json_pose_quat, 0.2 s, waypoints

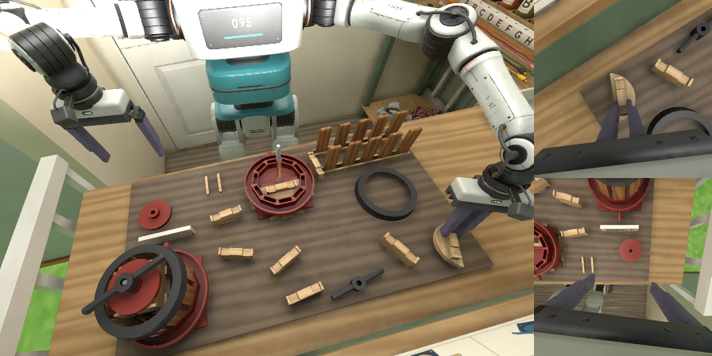R 400 -300 219, 0 0 -100, 0 -100 0, 128. L 624 474 64, 19 -5 -98, -26 -97 0, 17. Base. Camera 797 26 664, -54 0 -84, 8 100 -5
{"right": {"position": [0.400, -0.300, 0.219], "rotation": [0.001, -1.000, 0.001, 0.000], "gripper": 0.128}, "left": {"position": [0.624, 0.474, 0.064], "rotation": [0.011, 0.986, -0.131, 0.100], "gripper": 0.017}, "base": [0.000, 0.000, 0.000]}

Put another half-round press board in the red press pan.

{"right": {"position": [0.400, -0.301, 0.219]}, "left": {"position": [0.605, 0.452, 0.095], "rotation": [0.015, 0.981, -0.166, 0.100], "gripper": 0.000}}
